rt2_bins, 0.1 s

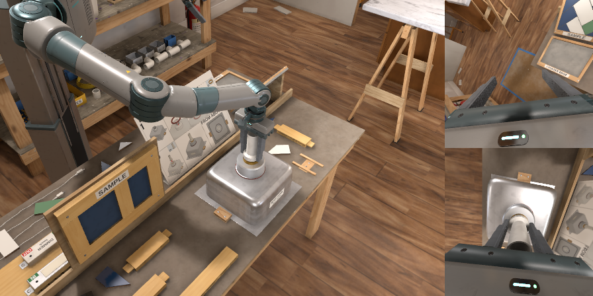R 735 -283 1006, -1 0 -100, -81 59 0, 56. L 492 531 1152, 47 33 -82, 3 -93 -36, 128. Base. Camera 686 -1261 1979, -4 72 -70, 100 6 0

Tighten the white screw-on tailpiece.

0 128 128 128 128 128 128 163 128 128 128 128 128 128 1 128 128 128
